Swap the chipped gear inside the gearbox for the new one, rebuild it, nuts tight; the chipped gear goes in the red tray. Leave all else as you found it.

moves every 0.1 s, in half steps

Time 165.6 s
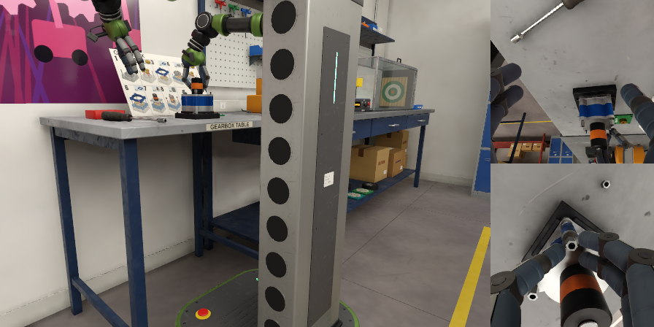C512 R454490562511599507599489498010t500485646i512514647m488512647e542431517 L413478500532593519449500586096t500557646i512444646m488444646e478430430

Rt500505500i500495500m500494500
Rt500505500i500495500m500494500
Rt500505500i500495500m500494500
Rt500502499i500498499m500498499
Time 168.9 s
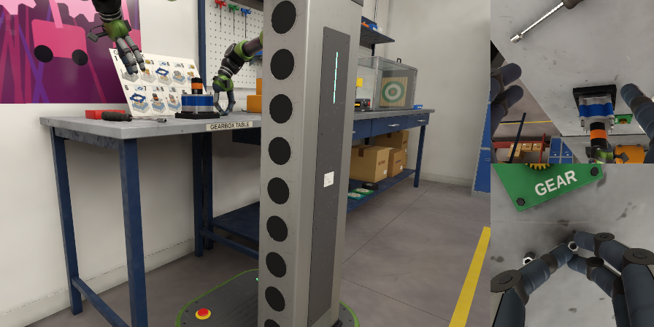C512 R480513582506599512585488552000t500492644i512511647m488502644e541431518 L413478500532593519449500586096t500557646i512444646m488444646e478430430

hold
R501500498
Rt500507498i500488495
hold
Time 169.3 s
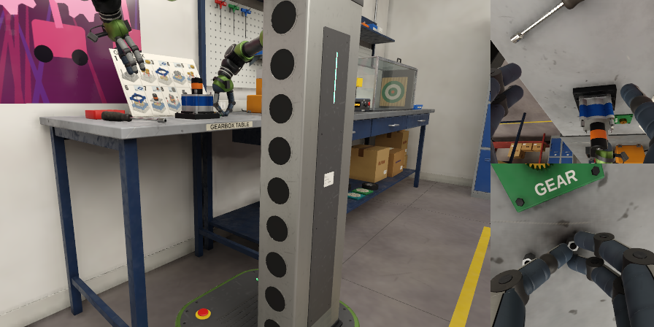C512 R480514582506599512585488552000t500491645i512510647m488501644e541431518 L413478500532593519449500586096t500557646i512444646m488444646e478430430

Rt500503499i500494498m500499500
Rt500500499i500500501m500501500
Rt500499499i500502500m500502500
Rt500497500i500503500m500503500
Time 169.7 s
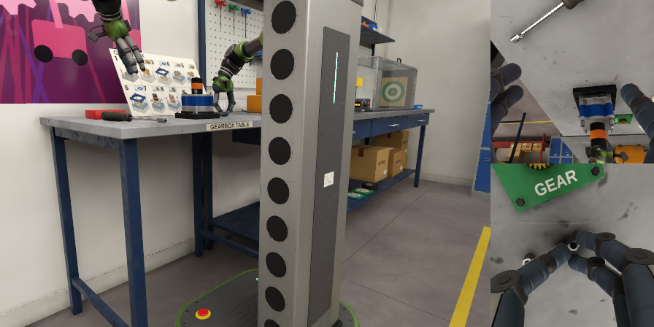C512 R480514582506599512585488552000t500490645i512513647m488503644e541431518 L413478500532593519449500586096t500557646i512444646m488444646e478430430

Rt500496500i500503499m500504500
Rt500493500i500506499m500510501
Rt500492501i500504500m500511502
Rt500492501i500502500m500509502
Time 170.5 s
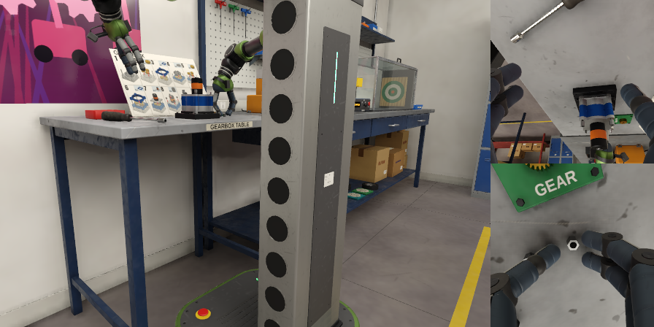C512 R480513582506599512585489552021t500479645i512517647m488516646e541431518 L413478500532593519449500586096t500557646i512444646m488444646e478430430

R501460498
R501436498t500503500
R501416498t500504500
R501406498t500504500
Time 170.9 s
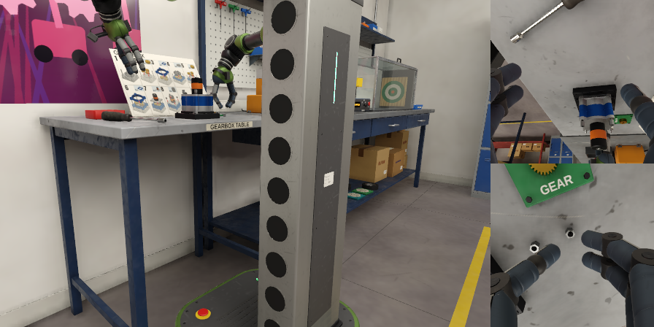C512 R480503582506599512585489552019t500480646i512517647m488516646e542431517 L413478500532593519449500586096t500557646i512444646m488444646e478430430

R500400497
R495400496500498500500
R475416483500494500500
R441440465500486500500
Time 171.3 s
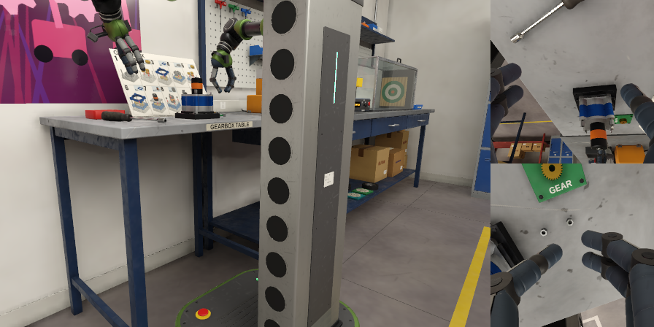C512 R478488581505599513584489553018t500482646i512517647m488517646e543431515 L413478500532593519449500586096t500557646i512444646m488444646e478430430

R408468446500478500500
R386486435500472500500
R378494428497470500500
R377498427497470500500
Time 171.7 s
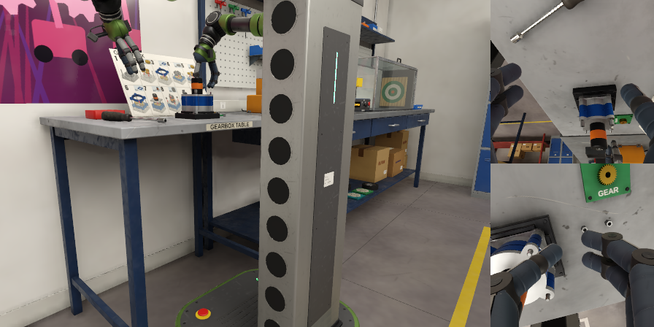C512 R460485571504599513575488565018t500482646i512517647m488517646e538431520 L413478500532593519449500586096t500557646i512444646m488444646e478430430

R383498419499474502500
R393500407
R419500409499476502500
R454498426499458502500
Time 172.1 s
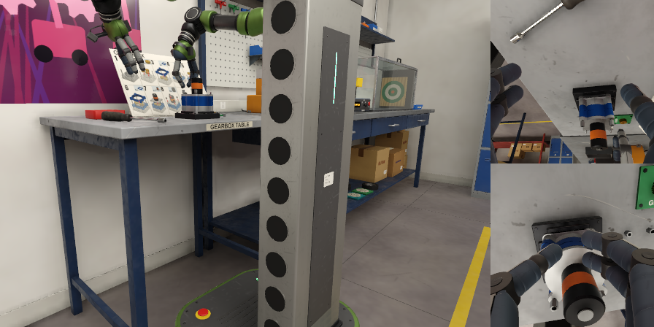C512 R443485557503599514566488574018t500482646i512517647m488517646e531430523 L413478500532593519449500586096t500557646i512444646m488444646e478430430

R486498449499434502500
R505498464499420502500
R512500474499420502500
R514500478497430500500
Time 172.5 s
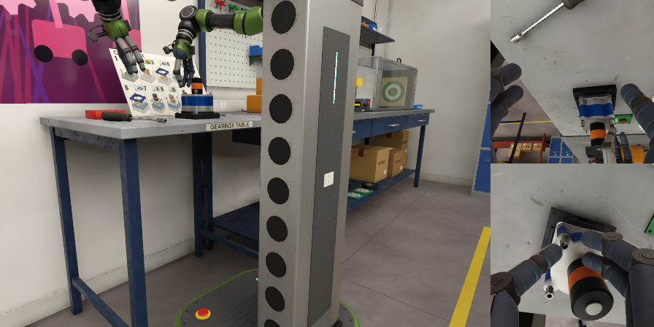C512 R443485551496599514530488595018t500482646i512517647m488517646e528430523 L413478500532593519449500586096t500557646i512444646m488444646e478430430

R512500484497450500500
R507498491498470499500
hold
hold
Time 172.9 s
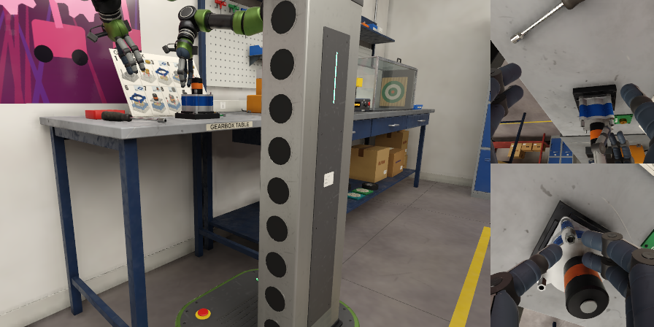C512 R444485550494599512512489599018t500482646i512517647m488517646e527430524 L413478500532593519449500586096t500557646i512444646m488444646e478430430

R503500500500500500500
hold
hold
R503506500500492500500
R504510501500482500500
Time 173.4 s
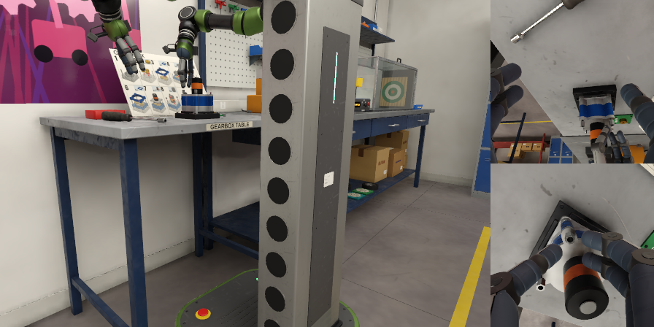C512 R444486550494599512511489599018t500482646i512517647m488517646e527430524 L413478500532593519449500586096t500557646i512444646m488444646e478430430

R504516501500476500500
R504518501500478500500
R503520500
R503520500
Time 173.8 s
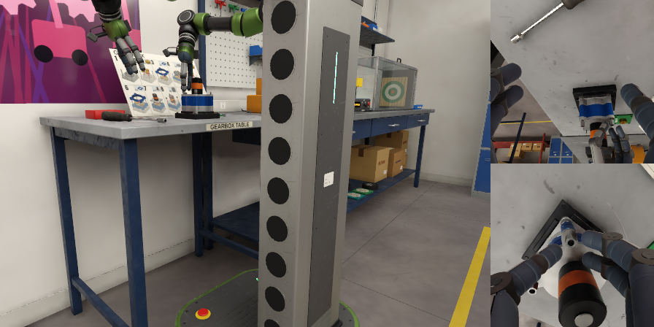C512 R444489550493599511500489599018t500482646i512517647m488517646e526429524 L413478500532593519449500586096t500557646i512444646m488444646e478430430

R503514500502498501500
hold
hold
hold
R501498498
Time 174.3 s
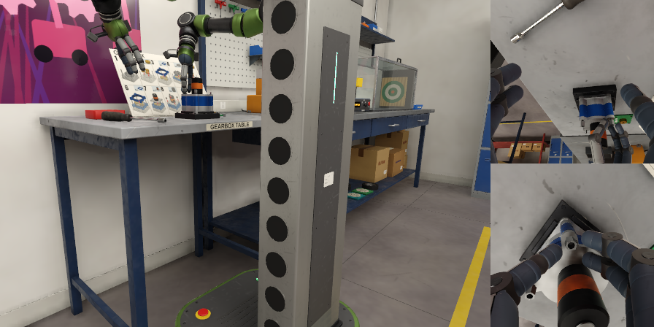C512 R444491550492599511499489599018t500482646i512517647m488517646e526429524 L413478500532593519449500586096t500557646i512444646m488444646e478430430

hold
Rt500506500i500495500m500496501
hold
Rt500506500i500495500m500495500
Rt500506500i500494500m500494500
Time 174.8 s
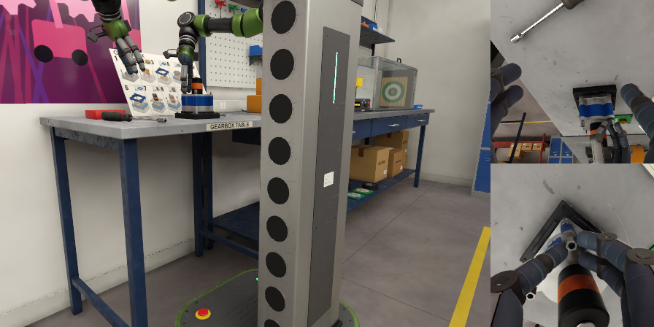C512 R444490550492599511499489599007t500488646i512512647m488512647e526429524 L413478500532593519449500586096t500557646i512444646m488444646e478430430

Rt500506500i500494500m500494500
Rt500501500i500497500m500494500
Rt500502499m500499499
Rt500506497i500494497m500497498
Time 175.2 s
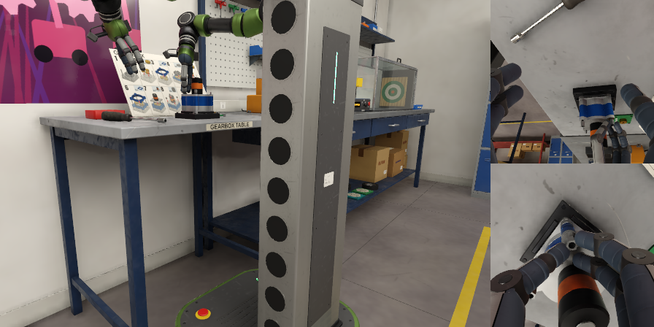C512 R444490550492599511499489599002t500489646i512511648m488507647e526429524 L413478500532593519449500586096t500557646i512444646m488444646e478430430

Rt500511495i500491496m500495497
Rt500512494i500490495m500493497
R503496500500494500500t500511495i500490496m500495498
R502494501500482500500
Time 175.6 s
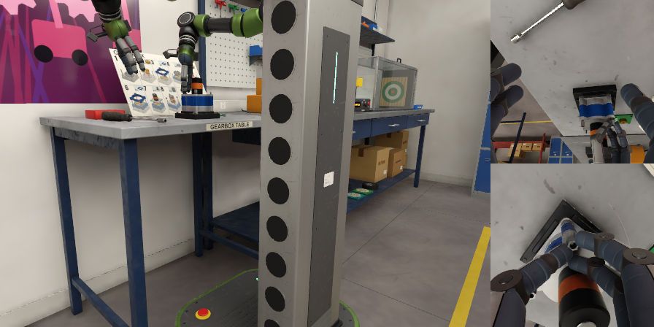C512 R444490550492599511498489599000t500492645i512511647m488502644e526429524 L413478500532593519449500586096t500557646i512444646m488444646e478430430

R502492501500478500500t500509496
R502494501i500489495
R502496501500492500500i500488495
hold
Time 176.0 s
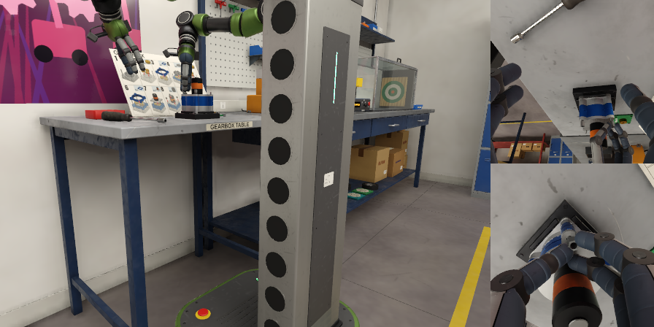C512 R444490550491599510489489599000t500492645i512511647m488502644e525429525 L413478500532593519449500586096t500557646i512444646m488444646e478430430

hold
hold
R502486501500502500500
R499474504500508500500
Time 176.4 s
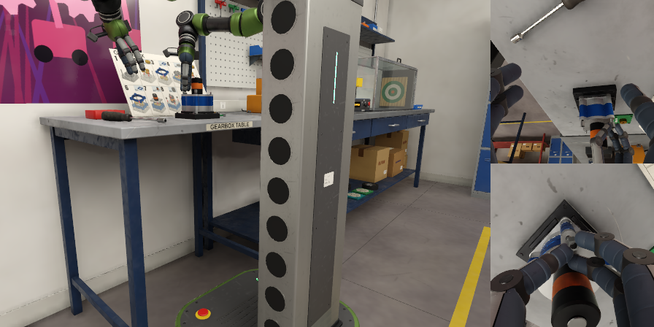C512 R444489551491599510489489599000t500492645i512511647m488502644e525429525 L413478500532593519449500586096t500557646i512444646m488444646e478430430

R494472508500530500500
R491480511500554500500t500507498i500489496m500499500
R490490513500574500500t500503499i500492497m500502501
R491496515500584500500m500503501
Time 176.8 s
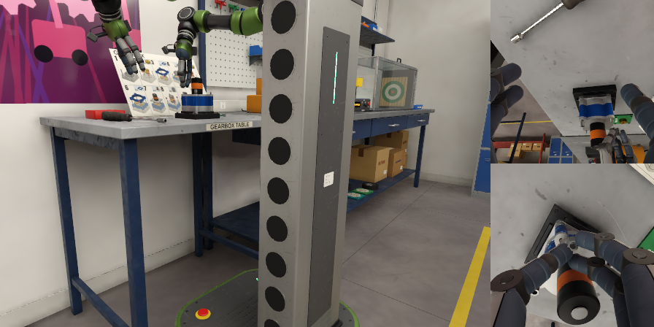C512 R442486553495599512518489598000t500492645i512511647m488503645e526429525 L413478500532593519449500586096t500557646i512444646m488444646e478430430

R492498517499590502500t500503499
R498498522499586502500
R523498543500566503500
R554498567502538501500
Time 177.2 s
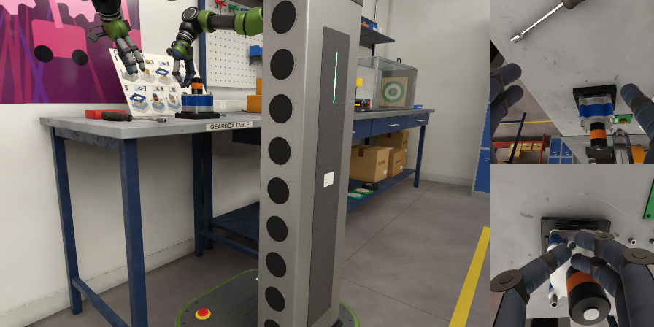C512 R443486557501599513558489580000t500491646i512511647m488505645e529430524 L413478500532593519449500586096t500557646i512444646m488444646e478430430

R592500571
R618500556
R638500531t500505498m500499500
R644500513t500506498
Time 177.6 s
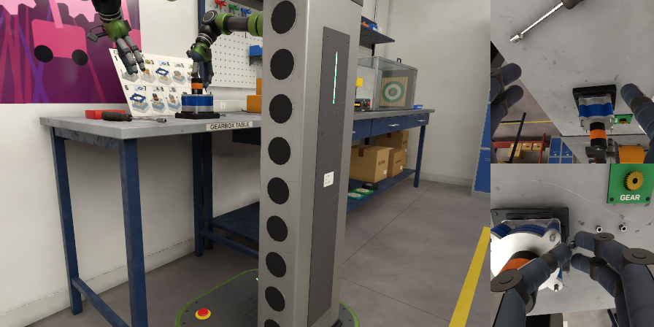C512 R461486567500599513562489578000t500491646i512511647m488505645e538431520 L413478500532593519449500586096t500557646i512444646m488444646e478430430

R638514501t500507497i500491496m500498499
R622534496t500508497i500490496m500497499
R584566497t500508496i500489495
R545590497t500509496i500488495m500497499
